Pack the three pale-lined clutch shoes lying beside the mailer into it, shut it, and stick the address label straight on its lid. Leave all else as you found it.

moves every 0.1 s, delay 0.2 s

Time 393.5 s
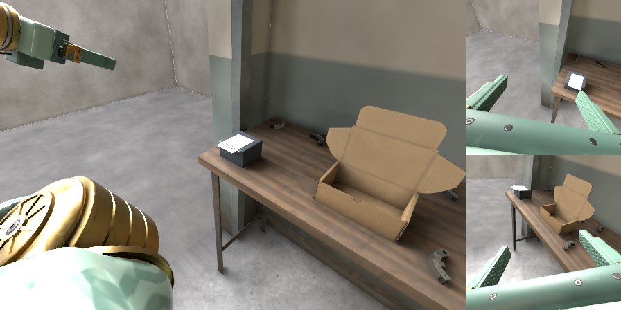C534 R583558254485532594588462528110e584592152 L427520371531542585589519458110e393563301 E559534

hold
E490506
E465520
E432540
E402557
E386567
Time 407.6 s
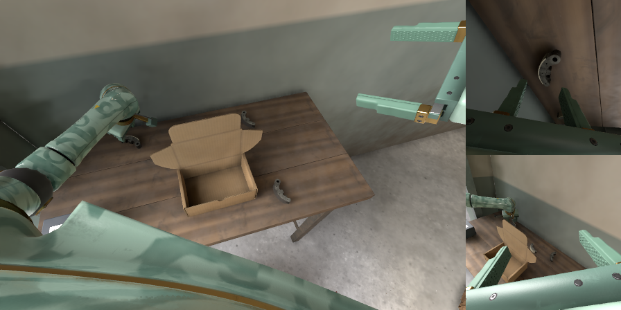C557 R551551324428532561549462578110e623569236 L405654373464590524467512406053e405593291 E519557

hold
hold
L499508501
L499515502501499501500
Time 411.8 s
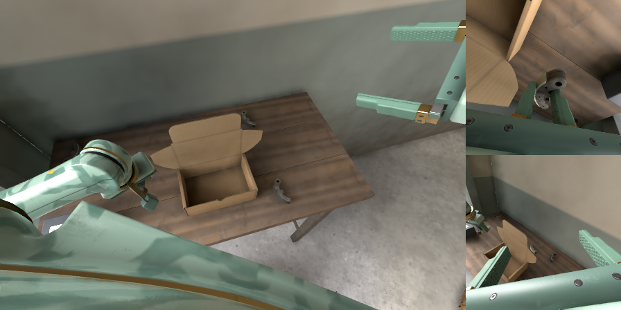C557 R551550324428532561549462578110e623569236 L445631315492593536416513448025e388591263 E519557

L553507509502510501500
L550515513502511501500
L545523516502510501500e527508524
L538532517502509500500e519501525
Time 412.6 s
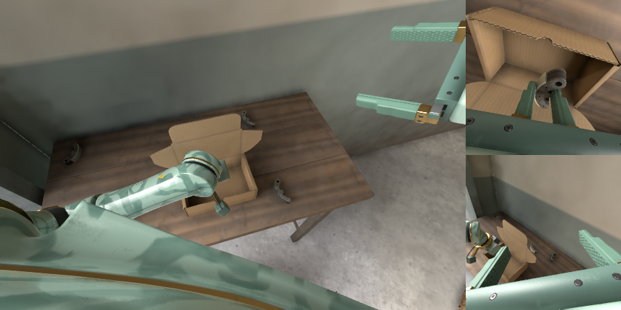C557 R551551324428532561549462578110e623569236 L483646325499590543404511474025e416605277 E519557

L502529502500503499500
L499522501500502499500
L499517500
L499509500
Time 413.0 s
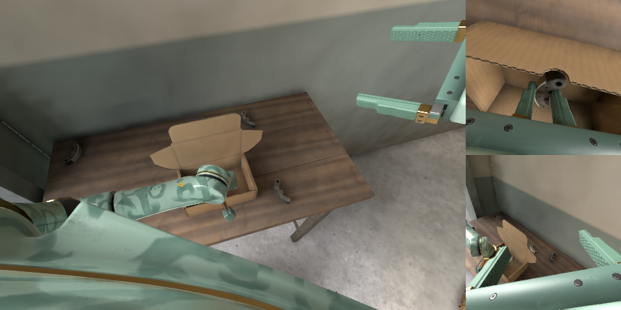C557 R551550324428532561549462578110e623569236 L487663328502590545402512482025e418605280 E519557

L500503500500500500500
L499500499
hold
L500500500500500500515
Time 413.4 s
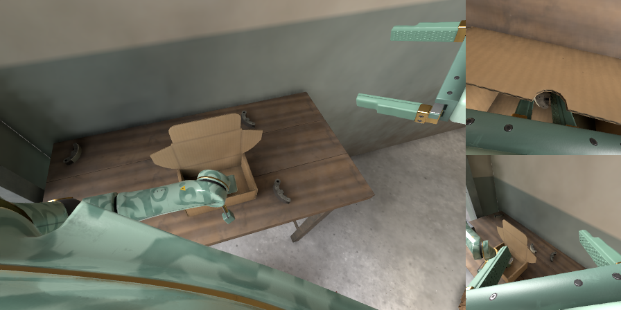C557 R551551324428532561549462578110e623569236 L487667328503589545402512482025e418605280 E519557

L500500500
hold
hold
L499498500
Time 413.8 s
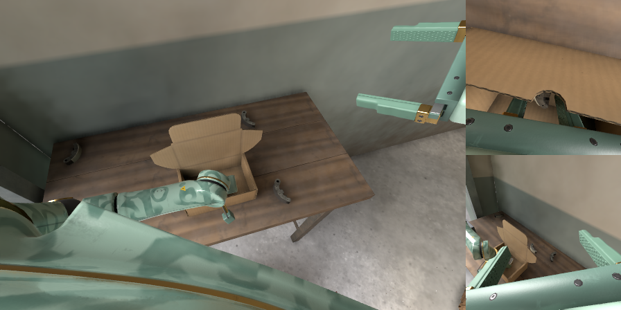C557 R551551324427532561549462578110e623569236 L487667328503589545402512483040e418605280 E519557

L498489499
L497478498500501501500e494497502
L492465497499502502500e490495503
L487456495499502502503e486495500
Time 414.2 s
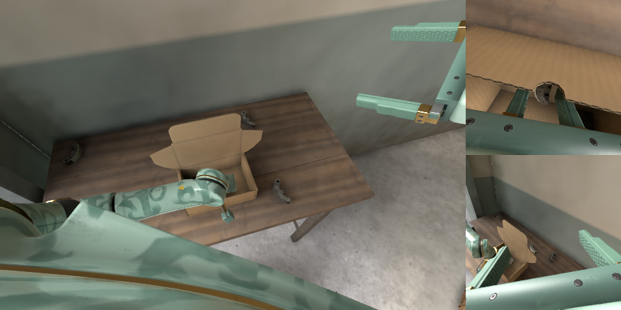C557 R551551324427532561549462578110e623569236 L487662328503589545402511483040e417604280 E519557

L482453493498502502500e483494499
L476452493496502502500
L471454495495502502500
L467457497495503502500
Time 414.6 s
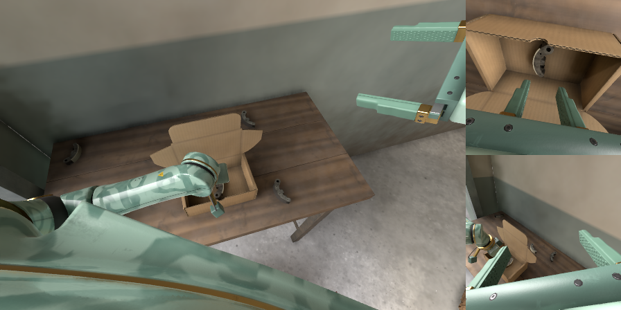C557 R551550324427532561549462578110e623569236 L479642325502591541401509486043e409601280 E519557

L462461499495503502500e469478507
L458465501495503502500
L455471504496502502500
L452476506496502502500
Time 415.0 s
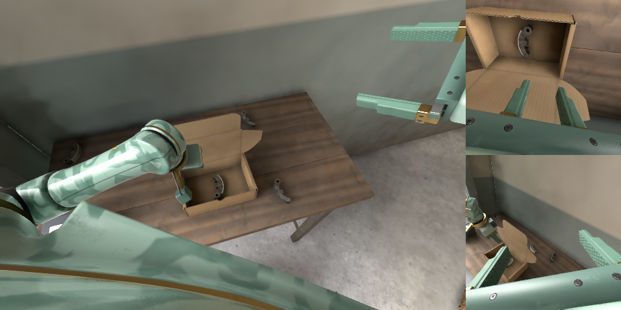C557 R551550324427532561549462578110e623569236 L465626324502593535401506490043e400595282 E519557

L449481508497503502500
L448486510499503502500e456443485
L449491512500502502500e465449479
L451495513501502503500e477470471
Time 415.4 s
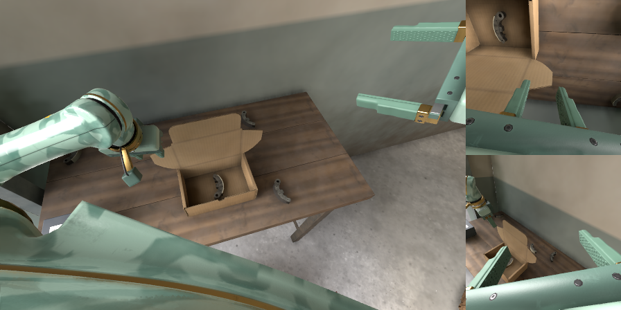C557 R551550324427532561549462578110e623569236 L442616328501595531400503494043e376569279 E519557

L451499515502503503500e489497462
L448504516503502503500
L446508516504501503500
L445512515504501503500
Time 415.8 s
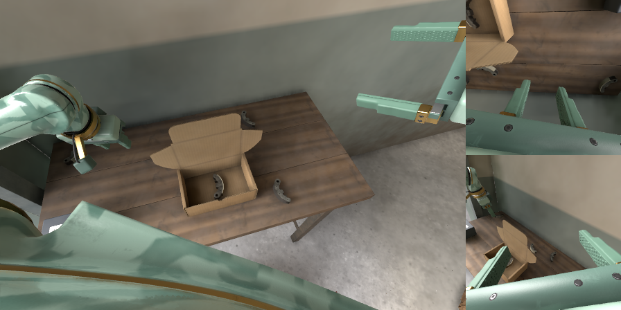C557 R551550324427532561549462578110e623569236 L420615334500594533400500498043e370565264 E519557

L446516515504501504500
L450518515504501504500
L451521515503501503500
L452524515503501503500
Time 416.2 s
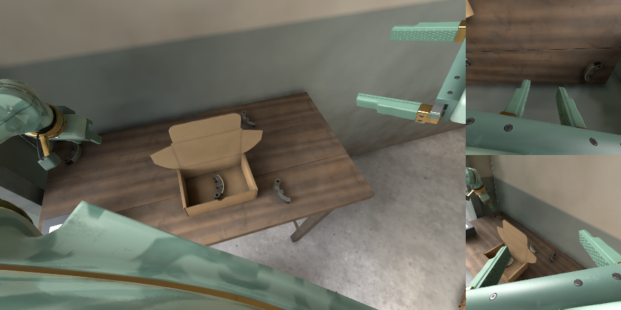C557 R551550324427532561549462578110e623569236 L397622341497592538400496501043e372571253 E519557

L453527515503501503500
L455529515503501502500
L458531514503501502500
L459534514503501502500
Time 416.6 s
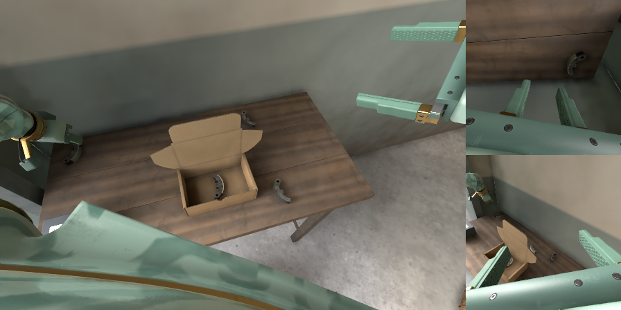C557 R551550324428532561549462578110e623569236 L377632348495591542400493503043e374574253 E519557

L464537513502501502500
L469538513501501502500e513516522
L478534510500501502500
L489528507
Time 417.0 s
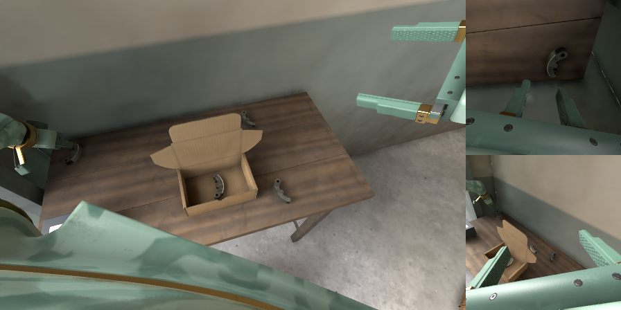C557 R551550324428532561549462578110e623569236 L360647355493589545401490505043e377579261 E519557

L497518503500500501500
hold
hold
hold
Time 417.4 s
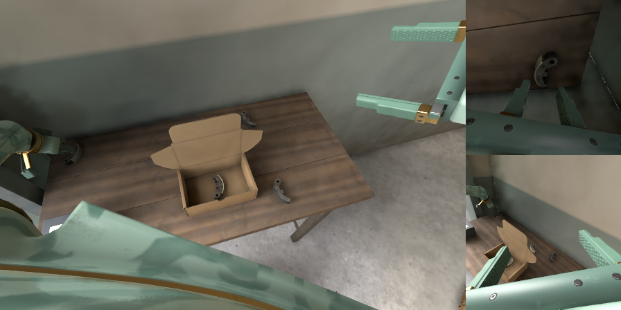C557 R551551324428532561549462578110e623569236 L357655357492589545401488506043e381582266 E519557

L501501500
hold
L501503501
L502509503
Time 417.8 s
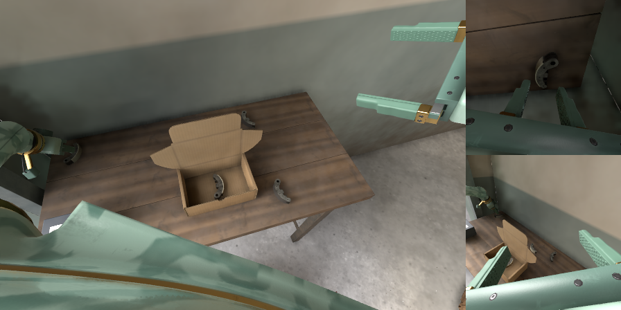C557 R551551324428532561549462578110e623569236 L357655357492589545401488506043e381583266 E519557

L502516505500501500500
L501520507
L501522506
L501519504
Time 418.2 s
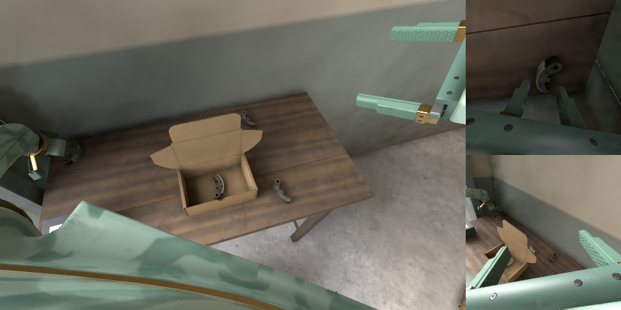C557 R551551324428532561549462578110e623569236 L357662359493589545401489507043e384586271 E519557

L501514503
L500507502
hold
hold
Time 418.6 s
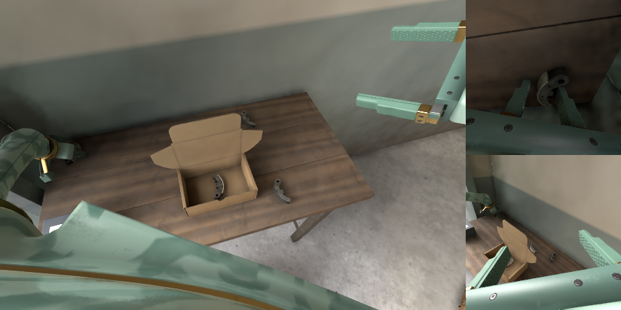C557 R551550324428532561549462578110e623569236 L358668361493589545401489507043e388588276 E519557

L500500500500500500460
L500500500500500500460
L500500500500500500472
hold
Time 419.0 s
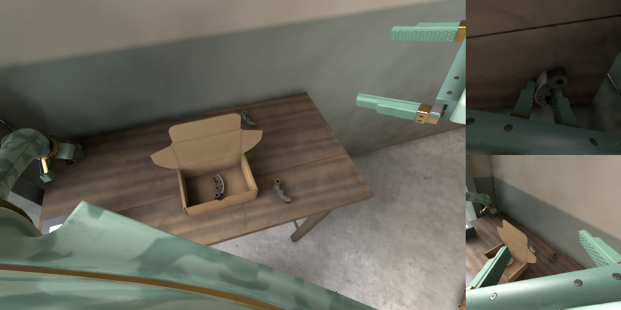C557 R551551324428532561549462578110e623569236 L358668361493589545401489507025e388588276 E519557

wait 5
Le495495501
Le491490502
Le490488503
Le490488503
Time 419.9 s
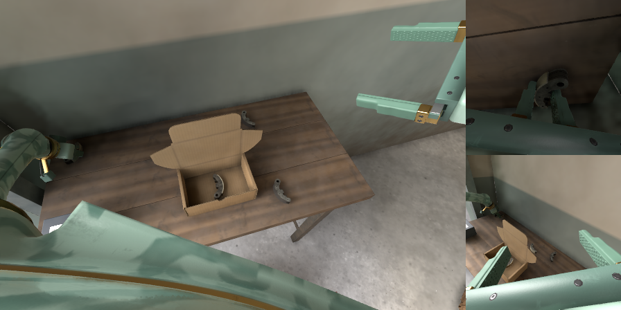C557 R551550324427532561549462578110e623569236 L358668361493589545401489507024e386586276 E519557

L506495497
L515488493500499500500
L528484487500497500500
L540486479500496499500
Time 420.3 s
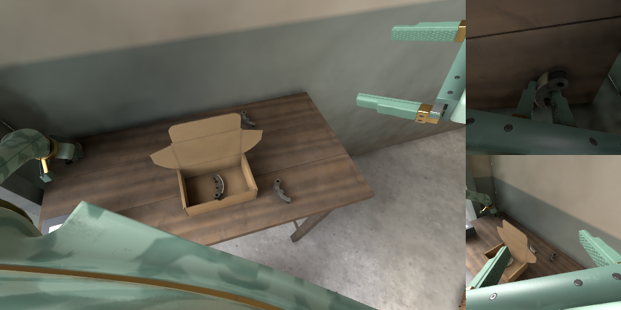C557 R551550324428532561549462578110e623569236 L360666360492589545401488506024e381580273 E519557

L546488475500496499500
L547488473500495500500
L545488472500495500500
L544486471500496500500
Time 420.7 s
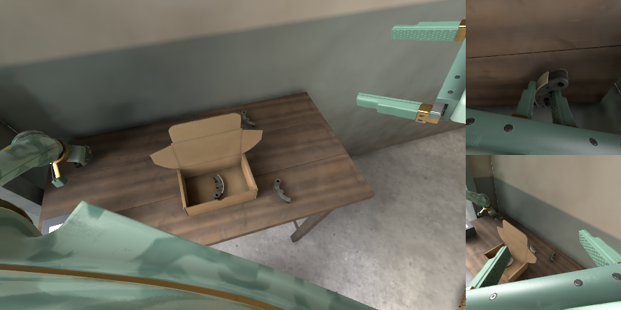C557 R551550324427532561549462578110e623569236 L374661352490589545401489501024e377577264 E519557

L543485471499496500500
L544485471499495500500
L544483471500495500500
L543482471500496500500
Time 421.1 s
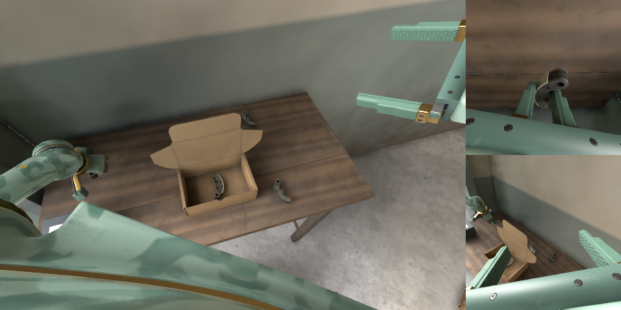C557 R551550324427532561549462578110e623569236 L396655338487589543401488494024e380582249 E519557

L543482472500496500500
L544482473499495501500
L544481474499495501500
L545480475500495500500
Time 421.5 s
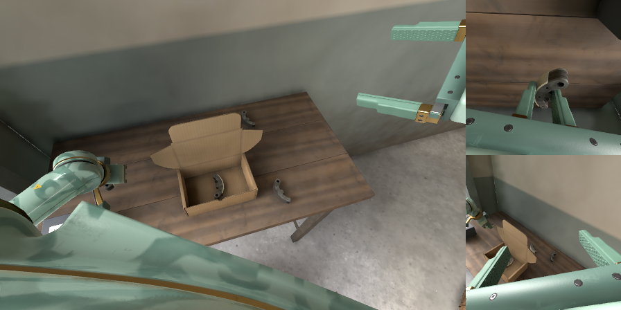C557 R551550324427532561549462578110e623569236 L415647325484589542402488487024e388590240 E519557

L545480476500495500500
L546480478500495500500
L548481481500494500500e557525491
L550482485499494500500e564523495
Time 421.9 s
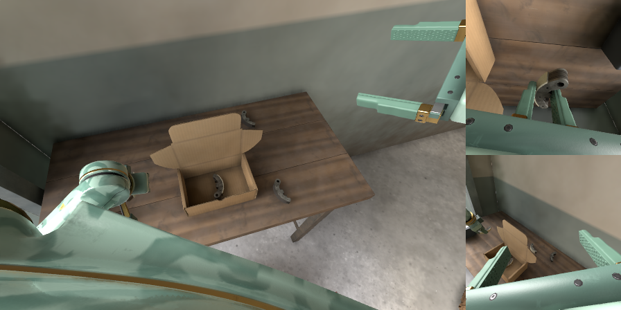C557 R551550324428532561549462578110e623569236 L435638314480589541403487480024e406601233 E519557

L551485493499493500500e569520501
L552491503500492499500
L546506515501492499500
L536521525501493499500
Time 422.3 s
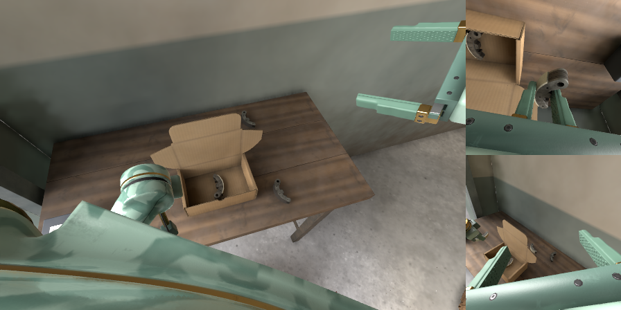C557 R551551324428532561549462578110e623569236 L457632309476589538406487470024e435610234 E519557

L524534529501494499500e511506531
L514542528501495499500e497505531
L507546522500497499500e490503527
L504547517500498499500e488502523
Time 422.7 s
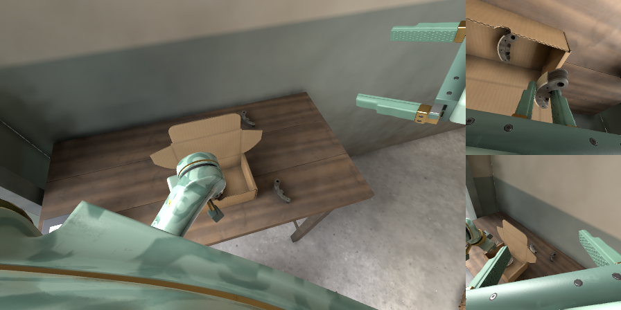C557 R551551324428532561549462578110e623569236 L471642320472589537410488459024e443613246 E519557

L501540510501498499500e489501516
L499531505e492500510
L498524502500499499500e494499507
L498518501e496500506
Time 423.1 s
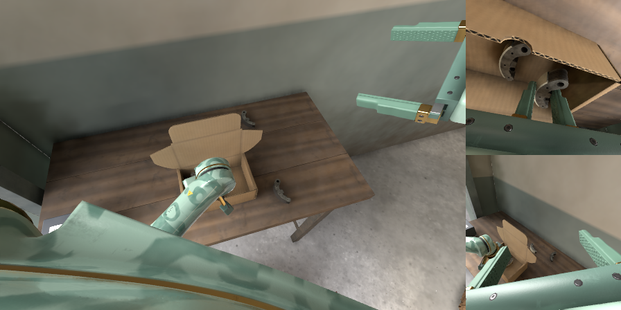C557 R551550324428532561549462578110e623569236 L473659326471589536411489456024e440613252 E519557

L499510500e498500504
L500504500
hold
hold
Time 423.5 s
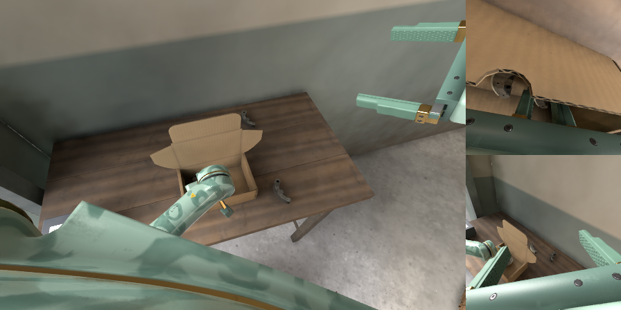C557 R551551324428532561549462578110e623569236 L473667327471589536411489455024e438613255 E519557

L500499500500500500500
hold
hold
hold
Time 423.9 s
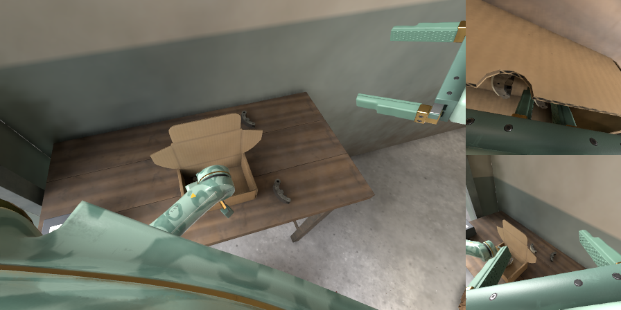C557 R551551324427532561549462578110e623569236 L473667327471589536411490455024e438613255 E519557

L499500500500500500516
hold
hold
hold
hold
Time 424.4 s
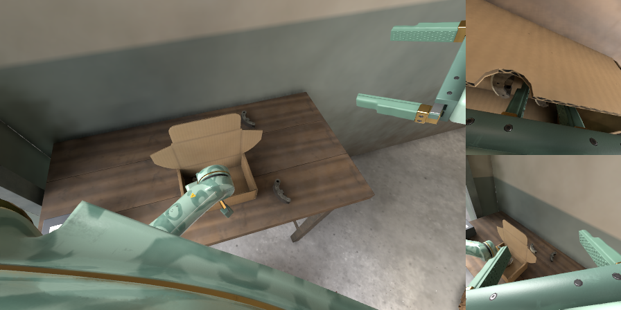C557 R551551324427532561549462578110e623569236 L473667327471589536411490455040e438613255 E519557

L500493499499501500500
L500483499498503500500
L498471498498506500500
L496459497497509500512
L491452495497513501500e496499491
